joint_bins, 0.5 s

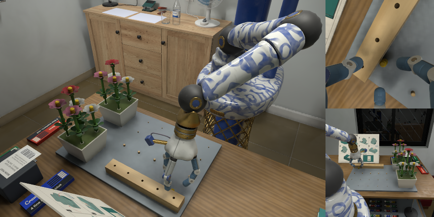R joints -54 63 -67 107 86 49 127, 592 55 847, 34 0 -94, -94 -1 -34, 53, tips 0 -35 147, 30 17 147, -30 17 147. Torso joints 523. Base. Camera 968 263 1426, -67 -44 -60, -54 84 -1

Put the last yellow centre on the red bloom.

128 129 129 129 130 127 127 66 128 137 129 122 125 128 134 125 128 128 128 128 128
